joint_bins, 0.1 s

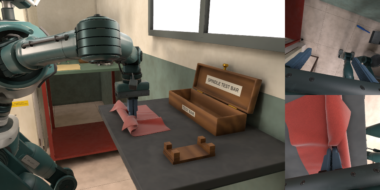R joints 110 57 -116 120 -85 77 -25, 389 -234 17, 0 0 -100, -100 9 0, 2. L joints 86 -21 68 103 89 110 99, 408 408 122, 0 0 -100, 0 -100 0, 110. Torso joints 344. Base. Camera 112 -974 328, 37 88 -29, 92 -39 -1

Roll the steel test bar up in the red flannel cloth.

129 126 130 125 134 132 125 40 128 128 128 128 128 128 128 255 128 128 128 128
